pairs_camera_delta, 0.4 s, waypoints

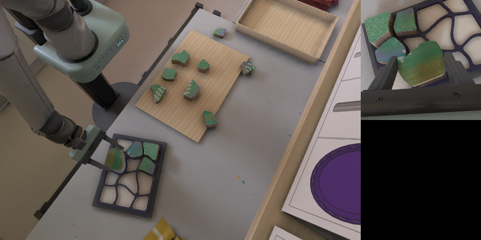R -223 125 686, 64 53 56, -46 84 -28, 69. Camera 758, -3 -33 -94

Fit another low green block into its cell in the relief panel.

position x=-4 y=+7 z=+9 rotation rx=-0.1 ry=+0.1 rz=+0.3 grip=-13
